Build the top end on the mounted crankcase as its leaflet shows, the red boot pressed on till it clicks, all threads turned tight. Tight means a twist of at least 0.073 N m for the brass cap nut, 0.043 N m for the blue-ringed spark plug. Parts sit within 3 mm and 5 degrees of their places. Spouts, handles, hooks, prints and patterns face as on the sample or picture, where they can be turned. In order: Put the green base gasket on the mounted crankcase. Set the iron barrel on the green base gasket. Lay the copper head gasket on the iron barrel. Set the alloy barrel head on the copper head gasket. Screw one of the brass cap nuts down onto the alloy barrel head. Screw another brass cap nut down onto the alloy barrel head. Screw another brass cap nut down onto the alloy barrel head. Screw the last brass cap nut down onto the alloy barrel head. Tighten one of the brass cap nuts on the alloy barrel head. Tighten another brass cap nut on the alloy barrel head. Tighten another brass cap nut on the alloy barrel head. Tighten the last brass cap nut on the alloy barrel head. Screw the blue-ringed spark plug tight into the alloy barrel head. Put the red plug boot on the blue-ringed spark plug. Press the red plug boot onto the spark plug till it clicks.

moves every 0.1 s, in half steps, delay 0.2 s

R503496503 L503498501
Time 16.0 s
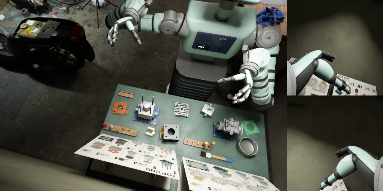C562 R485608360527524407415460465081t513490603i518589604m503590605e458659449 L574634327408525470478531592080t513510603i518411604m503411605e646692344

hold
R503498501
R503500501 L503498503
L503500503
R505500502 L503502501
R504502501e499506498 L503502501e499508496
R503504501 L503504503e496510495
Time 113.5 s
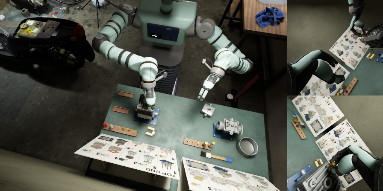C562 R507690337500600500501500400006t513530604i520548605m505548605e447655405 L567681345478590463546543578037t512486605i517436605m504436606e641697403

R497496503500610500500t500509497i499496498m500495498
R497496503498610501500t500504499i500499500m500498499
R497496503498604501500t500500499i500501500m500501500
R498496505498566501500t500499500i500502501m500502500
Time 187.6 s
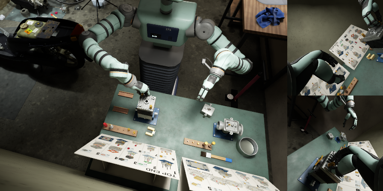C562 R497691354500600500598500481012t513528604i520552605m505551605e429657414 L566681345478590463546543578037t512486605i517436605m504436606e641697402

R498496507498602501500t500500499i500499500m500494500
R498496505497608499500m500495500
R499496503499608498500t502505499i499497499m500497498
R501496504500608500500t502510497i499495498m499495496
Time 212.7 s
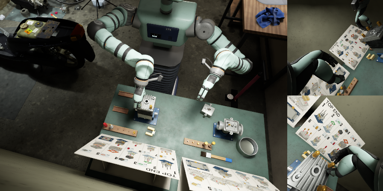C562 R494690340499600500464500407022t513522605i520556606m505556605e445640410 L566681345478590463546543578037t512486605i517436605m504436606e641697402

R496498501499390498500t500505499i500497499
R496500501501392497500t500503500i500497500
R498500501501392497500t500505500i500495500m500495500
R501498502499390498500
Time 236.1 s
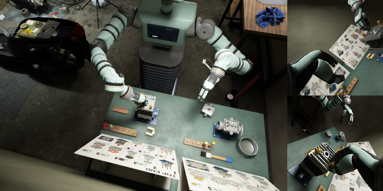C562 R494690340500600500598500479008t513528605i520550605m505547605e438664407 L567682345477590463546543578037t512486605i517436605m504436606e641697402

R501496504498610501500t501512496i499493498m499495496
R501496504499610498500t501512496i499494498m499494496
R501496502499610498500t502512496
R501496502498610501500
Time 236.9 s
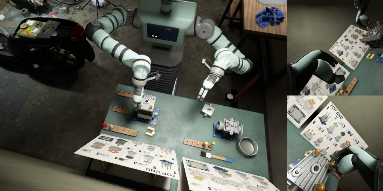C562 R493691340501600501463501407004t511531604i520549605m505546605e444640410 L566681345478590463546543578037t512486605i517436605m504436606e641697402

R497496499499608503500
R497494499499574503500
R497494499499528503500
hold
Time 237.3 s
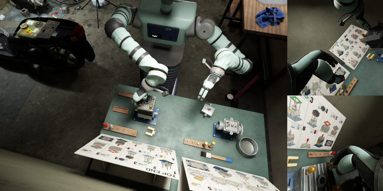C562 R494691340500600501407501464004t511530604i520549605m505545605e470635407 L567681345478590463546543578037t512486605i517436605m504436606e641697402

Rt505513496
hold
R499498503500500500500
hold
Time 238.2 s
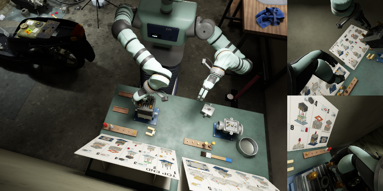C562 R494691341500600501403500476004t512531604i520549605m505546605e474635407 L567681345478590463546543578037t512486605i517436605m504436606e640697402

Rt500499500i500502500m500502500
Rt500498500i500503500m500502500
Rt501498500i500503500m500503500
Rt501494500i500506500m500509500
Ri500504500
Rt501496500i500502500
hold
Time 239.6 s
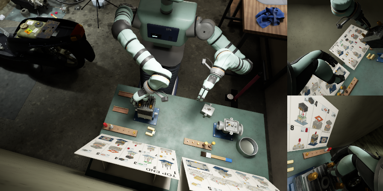C562 R494691340500600501403500476021t512523605i520556605m506557606e474635407 L567681345478590463546543578037t512486605i517436605m504436606e641697402

R497496503499390498500
R499496503499390498500
R499496503499392498500
R498498501499392498500
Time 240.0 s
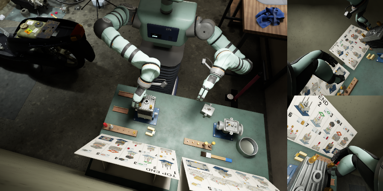C562 R494690340499600501437500422021t512523605i520556605m506557606e451637410 L566681345478590463546543578037t512486605i517436605m504436606e641697402

R496498501499390498500t500502500i500498500m500498500
R497498503501390497500t501504499m500497499
R496498501502392499500t500502500m500497500
R498498501499392498500t500504500i500495500m500495500
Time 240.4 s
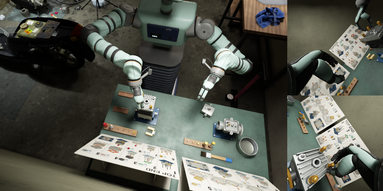C562 R494690340499600500525500403020t512523605i520555605m506556606e433650413 L567681345478590463546543578037t512486605i517436605m504436606e641697402

R501498502499390498500m500495500
R499500503500390500500t500504500i500495500m500494500
R499500503499406498500t500504500i500499500m500494500
R501498502499484498500t500504500m500495500
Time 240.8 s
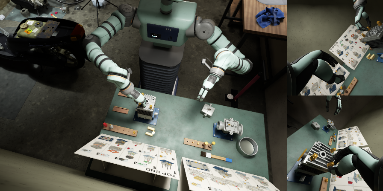C562 R493690340499600500588500453012t513527604i520552606m506551605e435662409 L566681345478590463546543578037t512486605i517436605m504436606e641697402

R499498504501566502500t500499500m500494500
R496496506501602502500t500504499i499496499m499499499
R498496505498608501500t501509497i499494498m499497497
R499498504498610501500t501513496i499492498m499495496
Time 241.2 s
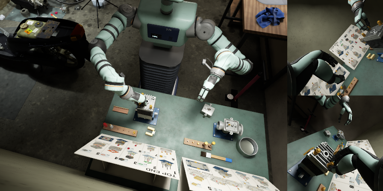C562 R493690340499600500594501466008t513528605i520551606m506545606e438663408 L567682345477590463546543578037t512486605i517436605m504436606e641697402

R499496504497610499500i499493498e503428514
R501496502497608499500m500495498
R501496502500608500500t503511496
R501496502500610500500t504511496
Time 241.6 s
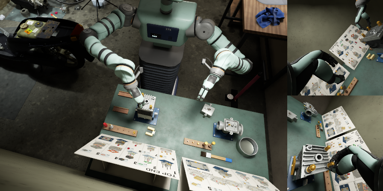C562 R493690340499600501539501408004t511531604i520549605m505545605e432651413 L566681345478590463546543578037t512486605i517436605m504436606e641697402

R500496500498610501500
R500496500499610503500
R498496501499612503500t507512496
R498496501499612503500
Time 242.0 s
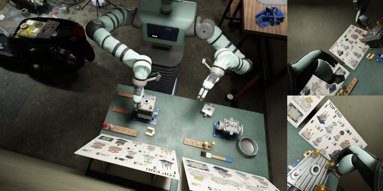C562 R493691340501600501459501409003t509530604i520547605m506545605e446638411 L566681345478590463546543578037t512486605i517436605m504436606e641697402

R498496501499602503500t510511496
R500494500499564503500t507510497
Rt508510497i499495498m499496498
R499494498500504500500t508509498
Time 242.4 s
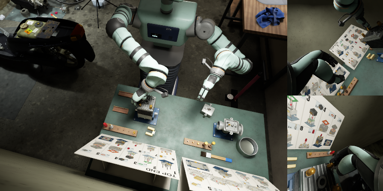C562 R493691340500600501406500467000t506532603i520547605m505543604e470634407 L567681345478590463546543578037t512486605i517436605m504436606e640697402

hold
R499498503
hold
hold
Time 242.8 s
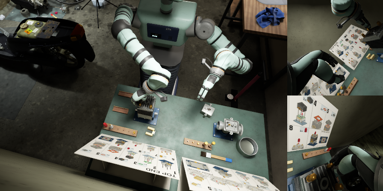C562 R493691340500600501403500476000t505534602i520546605m505543604e474635407 L566681345478590463546543578037t512486605i517436605m504436606e640697402

R500496500
R499498503
hold
hold
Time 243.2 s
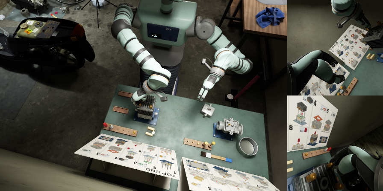C562 R493691340500600500403500477000t505534602i520546605m504542604e474635407 L567681345478590463546543578037t512486605i517436605m504436606e641697402

Rt508507498m500498499
Rm500498499
Rt508505498i499497499m500500499
Rt507497500i500503500m501507501
Rt507489501i501508500m501514502
Rt507488502i501509501m501514502
Rt507489502i500507501m500509501
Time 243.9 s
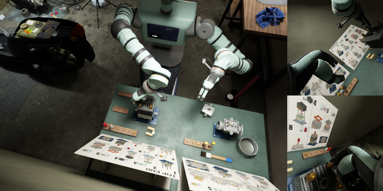C562 R493691341500600500403500477003t506532602i520548605m505546604e473635407 L567681345478590463546543578037t512486605i517436605m504436606e641697402

Rm500503500
Rt501499500
hold
Rt499502500m500499500
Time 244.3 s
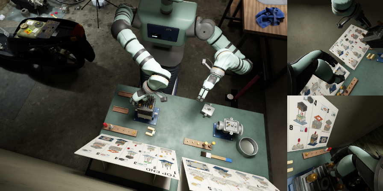C562 R493691340500600501403500476024t514520604i520556606m505557605e473635407 L567682345478590463546543578037t512486605i517436605m504436606e641697402

hold
hold
hold
R498474501
R499454498500496500500t500499500i500501500m500501500
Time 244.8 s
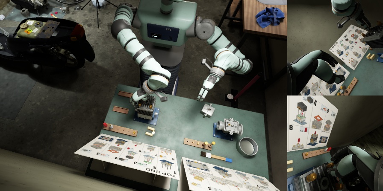C562 R493691340500600501403500476021t513522604i520556606m505556605e473635407 L567681345478590463546543578037t512486605i517436605m504436606e641697402

R499458498498482501500
R498472494500470500500
R494480489500464500500
R493488486500464500500
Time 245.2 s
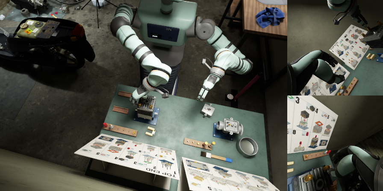C562 R493684339499600500405500468023t513522604i520557606m505557605e473632408 L567681345478590463546543578037t512486605i517436605m504436606e641697402

R490492482500464500500
R489496481497464499500
R490502482497464499500
R490504482500464500500
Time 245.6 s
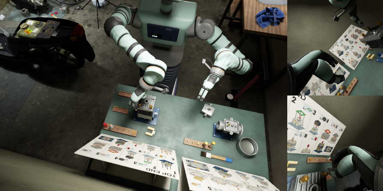C562 R492682335499600501418500443023t513521604i520557606m505557605e466633408 L567681345478590463546543578037t512486605i517436605m504436606e641697402

R488508483500464500500
R486512484499464498500
R485516486499464498500
R483520489500464500500
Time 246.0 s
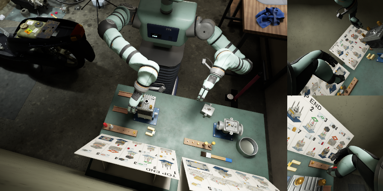C562 R490683331499600500434500425023t513521604i520557606m505557605e458636408 L567681345478590463546543578037t512486605i517436605m504436606e641697402

R486522490500464500500
R488524491499464498500
R487526492499464498500
R487526494498464501500
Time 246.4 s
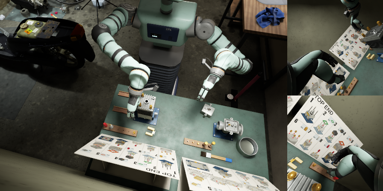C562 R487688328499600500458500409023t513521604i520557606m505557605e450642408 L566681345478590463546543578037t512486605i517436605m504436606e641697402

R489528493498464501500
R489530493499464498500
R491530493499464498500
R493530492499464498500
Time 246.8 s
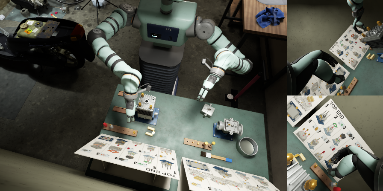C562 R485695325499600500488500401023t513521604i520557606m505557605e443649408 L567681345478590463546543578037t512486605i517436605m504436606e641697402

R495532491500464500500
R497534491500464500500
R499534490500464500500
R500534489499464498500
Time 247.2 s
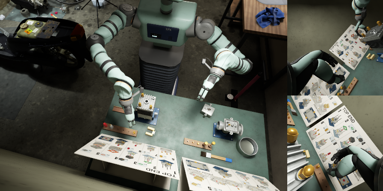C562 R484703322500600500515500401023t513521604i520557606m505557605e439657408 L566681345478590463546543578037t512486605i517436605m504436606e641697402

R502534487499464498500
R504536486500462500500
R504538486498462501500
R504540486498464501500
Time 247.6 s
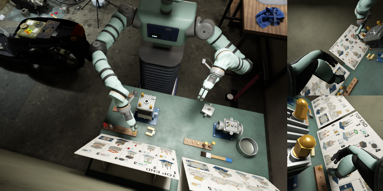C562 R484711319501600500542500409023t513521604i520557606m505557605e440667406 L566681345478590463546543578037t512486605i517436605m504436606e641697402

R503542490498466501500
R502542495500466500500
R499534498500474500500
R499522504498484501500
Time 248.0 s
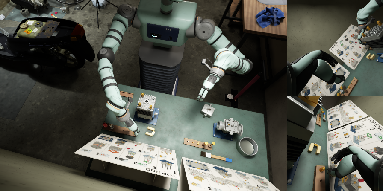C562 R485721316501600500565500424023t513521604i520557606m505557605e449675403 L567681345478590463546543578037t512486605i517436605m504436606e641697402

R500510506
R498504507
hold
hold
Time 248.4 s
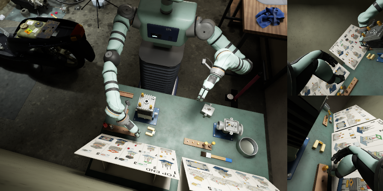C562 R485726315501600500572500431023t513521604i520557606m505557605e456679402 L567681345478590463546543578037t512486605i517436605m504436606e641697402

R499496504
hold
hold
hold
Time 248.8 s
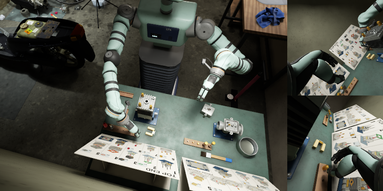C562 R485727315500600500572500431023t513521604i520557606m505557605e456679402 L567681345478590463546543578037t512486605i517436605m504436606e641697402

hold
R499496509
hold
hold
R498496507
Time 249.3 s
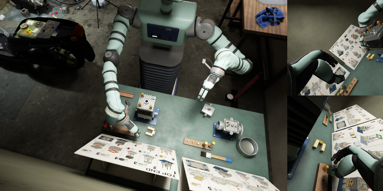C562 R485727315500600500572500431023t513521604i520557606m505557605e456679402 L567681345478590463546543578037t512486605i517436605m504436606e641697402

hold
hold
R498508507
R499522509
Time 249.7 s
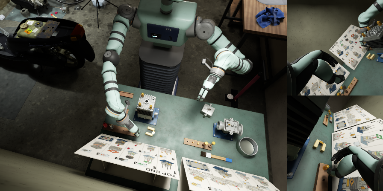C562 R485727315500600500572500431023t513521604i520557606m505557605e455679402 L567681345478590463546543578037t512486605i517436605m504436606e641697402

R499526509
R498524507
R499512504
hold
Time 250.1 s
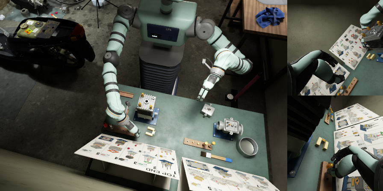C562 R485732316500600500572500431023t513521604i520557606m505557605e455682402 L567681345478590463546543578037t512486605i517436605m504436606e641697402

R500496506
R498496507t500502500i500496500m500497500
Rt500504500i500494500m500495500
Rt500504500i500494500m500495500
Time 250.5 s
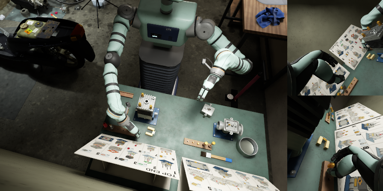C562 R485733316500600500572500431023t513521604i520557606m505557605e456683402 L567681345478590463546543578037t512486605i517436605m504436606e641697402

Rt500504501i500494500m500494500
Rt500503501i500494500m500494500
Rt500504500i500494500m500494500
Rt500506500i500493500m500494500
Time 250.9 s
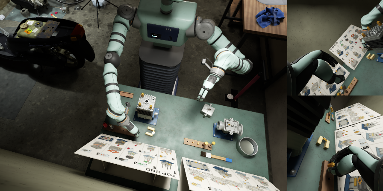C562 R485733316500600500572500431012t513526605i520550606m505551606e456683402 L567681345478590463546543578037t512486605i517436605m504436606e641697402

Rt500503499i499497499m500499499
Rt500508498i499497498m500498498
Rt501510496m500497497
Rt501508498
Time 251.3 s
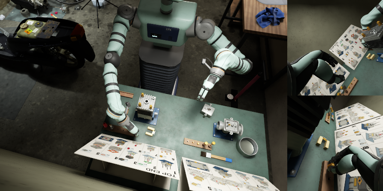C562 R485733316500600500572500431007t513527605i521545606m506547606e456682402 L567681345478590463546543578037t512486605i517436605m504436606e641697402

Rt501505498
Rm499496499
hold
hold
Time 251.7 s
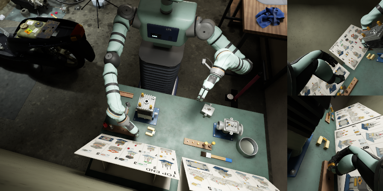C562 R485733316500600500572500431006t513528605i521546605m506548605e456683402 L567681345478590463546543578037t512486605i517436605m504436606e641697402

R500468506501498502500
R503436509500496500500
R510414518500492500500e479458501
R520402527500490500500e473450503
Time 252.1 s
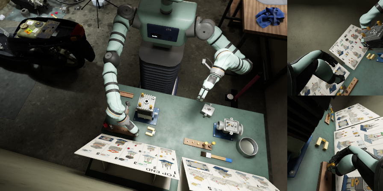C562 R485729316500600500573500432006t513528604i521546605m505547606e455681402 L567681345478590463546543578037t512486605i517436605m504436606e641697402

R527398535500488500500t501507498
R528398539500488500500i499497499
R529400541502488499500t501508498m500496498
R530400543501488497500
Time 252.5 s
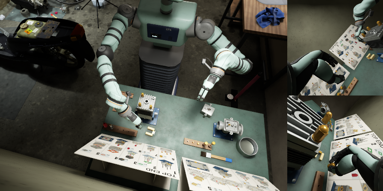C562 R490708321499600500578500438006t513528604i521546605m505547606e448671403 L567681345478590463546543578037t512486605i517436605m504436606e641697402

R532404550499486498500
R537412557500486500500t500507498
R543432570502484499500e487464511
R549458580502482499500
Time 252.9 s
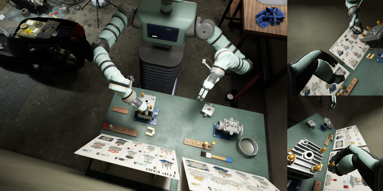C562 R497688331500600499584500445006t513528604i521546605m505547605e444662405 L567681345478590463546543578037t512486605i517436605m504436606e641697402

R549490578502482499500
R542518566501484497500
R527524541501488497500
R514518521502492499500
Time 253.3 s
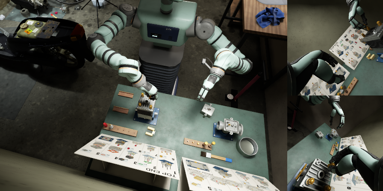C562 R507681345499600500589501455006t513528604i521546605m505547605e440656408 L567681345478590463546543578037t512486605i517436605m504436606e641697402

R505510509
R499504504
hold
hold
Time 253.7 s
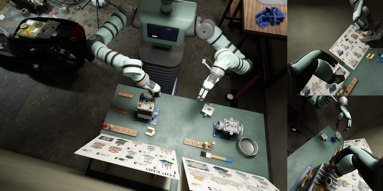C562 R511686351500600500592500461006t513528604i520546605m505547605e439659408 L567681345478590463546543578037t512486605i517436605m504436606e641697402

hold
hold
hold
R500498500
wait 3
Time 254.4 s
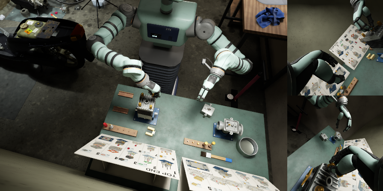C562 R511686350500600500592500461006t513528604i520546605m505547605e439659408 L567681345478590463546543578037t512486605i517436605m504436606e641697402

R498502505494500496500
R498508505489500493500
R498508505492500496500
R499506504
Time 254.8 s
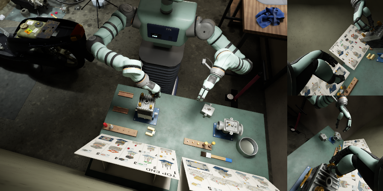C562 R511687350502600498592497461006t513528604i520546605m505547605e438660408 L567681345478590463546543578037t512486605i517436605m504436606e641697402

R499508503
R499510503
hold
hold
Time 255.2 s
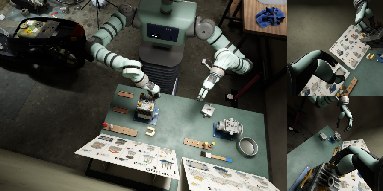C562 R511689350503600495592496461006t513528604i520546605m505547605e436663409 L567681345478590463546543578037t512486605i517436605m504436606e641697402

hold
R499498503505500502500t500509498i499496499m500495497
R499498503508508506500t501512496i498495498m500493496
R499498503506546504500i498494498
R499498503503588501500
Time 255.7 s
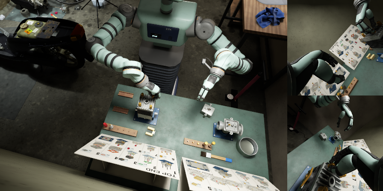C562 R511690351502600497592497461006t513528604i520546605m505547605e437663408 L567681345478590463546543578037t512486605i517436605m504436606e641697402

R497498503500604500500i499495498
R497498503497608499500
R499498503497610499500
R499498504500610500500
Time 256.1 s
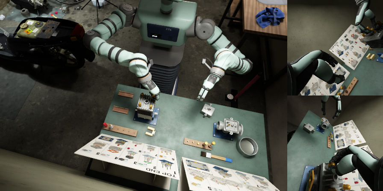C562 R511690350499600500558501418005t513529604i520545605m506548605e436652410 L567681345478590463546543578037t512486605i517436605m504436606e641697402

R499496503500608500500
R499496503501608502500
R499496504501610502500
R499498504499610503500t501509498i499496499m499494498
